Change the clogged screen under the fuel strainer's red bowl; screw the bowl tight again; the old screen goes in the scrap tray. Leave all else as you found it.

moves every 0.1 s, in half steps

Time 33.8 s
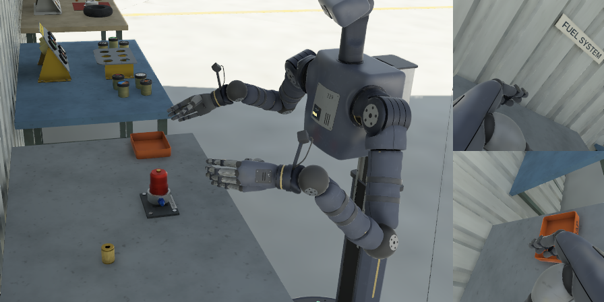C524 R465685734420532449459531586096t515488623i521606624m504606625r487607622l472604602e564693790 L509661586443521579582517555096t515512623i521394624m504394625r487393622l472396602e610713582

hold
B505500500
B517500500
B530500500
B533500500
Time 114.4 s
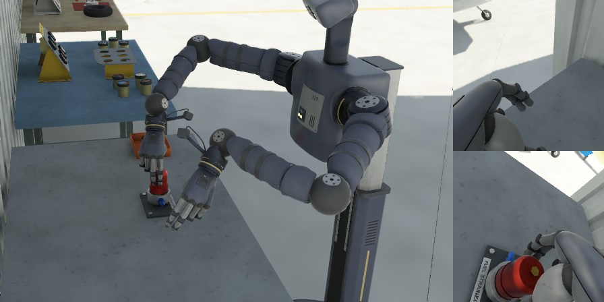C524 R456711662500600500505500400063t515508625i524586626m506586625r490540566l479539559e483634754 L476691569451587503507500600061t515491624i524415625m507415625r490459566l479461560e565659546

R500500500500420500500
R500502503500404500500
R499500498498394501500
R500500497500390500500
R503500498500390500500e483508395
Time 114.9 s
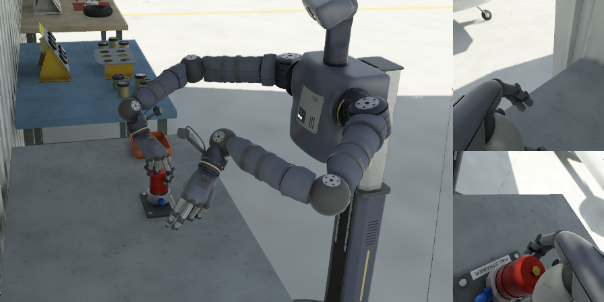C524 R456711662500600499583499445063t515508625i524586626m506586625r490540566l479539559e478648738 L476691569451587503507501600061t515491624i524415625m507415625r490459566l479461560e565660545

R502500499501390502500t500501500i499499500m500499500
R500500500502390503500t501509500i499495500m500495500r500500498l500500499
R500500500504402502500t500506500i500494500m500493500r500499500l500500501e501494409
R498498501503422500500t500511500i500488500m500488500r500500501l500500501
R498498501501448502500t500504500i500498500m500498500r500500501
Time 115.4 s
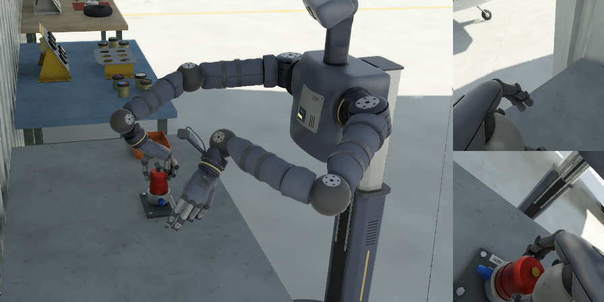C524 R457711662501600499596499527048t515515625i524578626m506578626r490540566l479539560e477647714 L476691569451587503507500600061t515491624i524415625m507415625r490459566l479461560e565659546

R498500501501476502500t501522495i499490498m500491497r500501498l500500498
R498500501t503539488i498482496m500483494r500500497
R500500503501500502500t504546482i498477494m500478492r500500497l501500497
Rt504544484r500500497l501501497
Rt505546482i498474494m500476492r500500497
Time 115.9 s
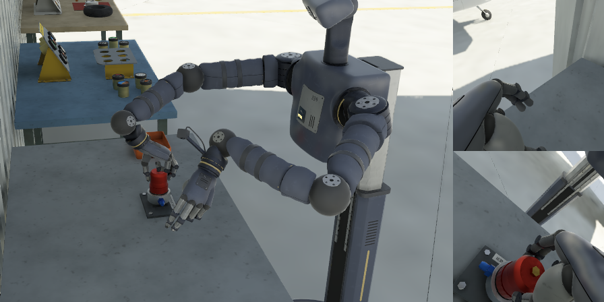C524 R456711662500600500594500533045t515518624i524578625m506577625r490540562l479540556e477647712 L476691569451587503507500600061t515491624i524415625m507415625r490459566l479461560e565659545

R500498503500510500500t505545482r500500497l500500498
R500498503500532500500t504543484i498476495m499478493r500500497l500500498e497498520
R500500503500560500500t505539487i498479496m499480494l500500498
R501500502500586500500t505535489i497481496m499482495r500501497l500501498
R501500502500604500500t505531491i497483497m500483496l500501498e499500591
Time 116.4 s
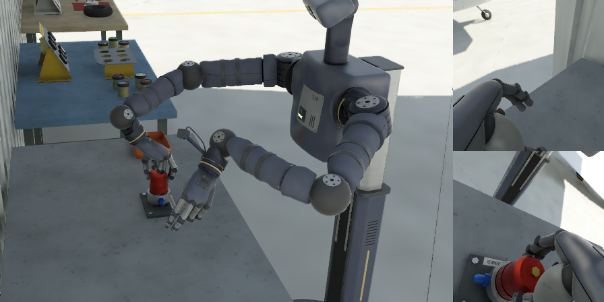C524 R456711662500600500598500482045t514517624i524578625m506577625r490541558l479541553e477648721 L476691569451587503507500600061t515491624i524415625m507415625r490459566l479461560e566659546

R501500502500610500500t505529492i498484497m500485496l500501498
R498500501498612501500t505528493i498485497r499501499
R498500501498612501500t505527493l500501499e521488610
R501500502498606501500t504529493i498484497r500501499
R501500502499596498500t504532491i498482496m499483495r500501499
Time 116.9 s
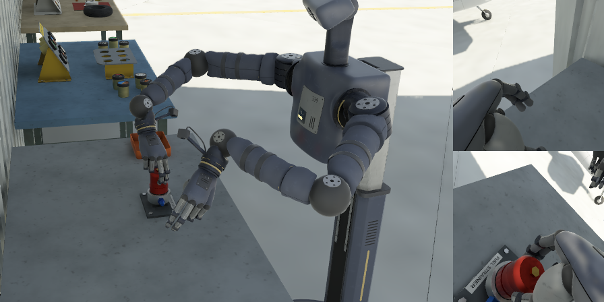C524 R456711662500600500538501407046t515517624i524578625m506577625r490542556l478542551e481645748 L476691569451587503507500600061t515491624i524415625m507415625r490459566l479461560e565660545

R500500500499588498500t504536489i498481496m499482495e517458552
R500500500498576501500r500501499
R500500500498560501500t504537488i498480496m500482495
R500498500500552500500e506456508
R500500500500552500500
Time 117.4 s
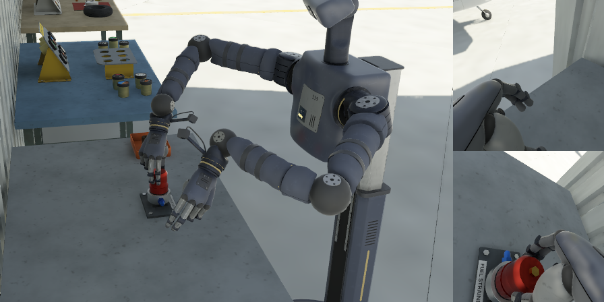C524 R456711662500600500477500403045t516517624i524578625m506577625r490543556l478542551e484635756 L476691569451587503507500600061t515491624i524415625m507415625r490459566l479461560e566659546

R500500500500552500500e500452487
R503500500499552498500
R502500499500552500500t503535489i498481496m499483495
R500500500500552500500
R500500500502560499500t504534490i498482496
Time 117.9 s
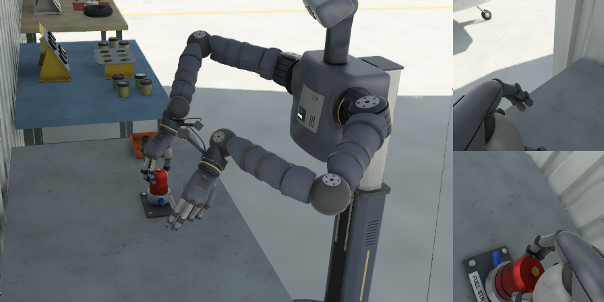C524 R456711662500600500434500425045t515517624i524578625m506577625r490543556l478542551e484631755 L476691569451587503507500600061t515491624i524415625m507415625r490459566l479461560e565659546

R500500500500580497500e486520468
R499500498500596500500t504533490
R499500498500604500500m500484495e475514428
R499498498500608500500
R499500498500610500500e479516407
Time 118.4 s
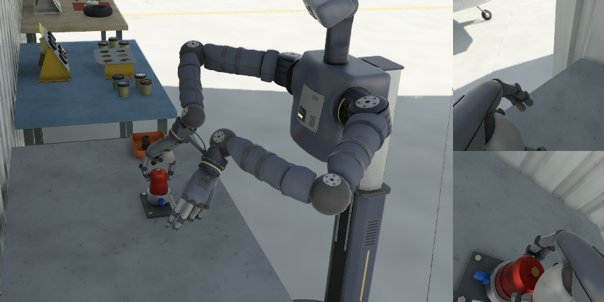C524 R456711662500600500400500507045t515516624i524577625m506576625r490543556l478542551e478636740 L476691569451587503507501600061t515491624i524415625m507415625r490459566l479461560e565659546

R499500498500612500500
R499498498500612500500e492524410
R499498498502610499500t504535490i498483497e497522417
R499500498500610497500e502500420 Le500500500
R498500501500606497500e506472425 Le498500501
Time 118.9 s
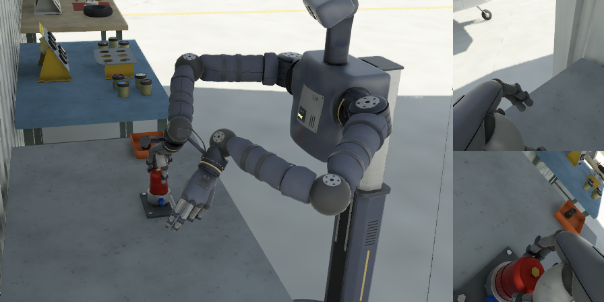C524 R457711662500600500455500589045t515516624i524577625m505576625r490543556l478542551e476640717 L476691569451587503507501600061t515491624i524415625m507415625r490459566l479461560e565659546

R498498501500586500500e507466444
R497498500500562500500e507474457
R497498500499532498500
R498498501
hold
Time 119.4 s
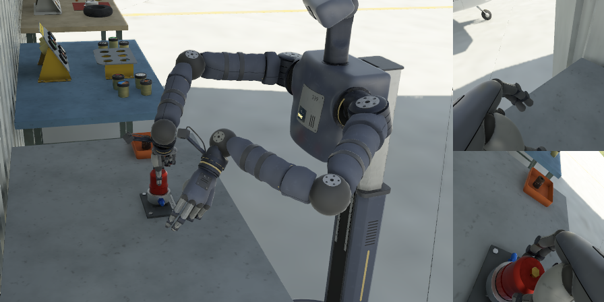C524 R457711662499600500490500600045t514516624i524577625m505576625r490543556l478542551e478635708 L476691569451587503507500600061t515491624i524415625m507415625r490459566l479461560e566659546

R498498501499502498500t506534491
hold
Rt504525495i498488498m500489497
Rt501507499i499497499m500497499
Rt499499500i500501500m500501500
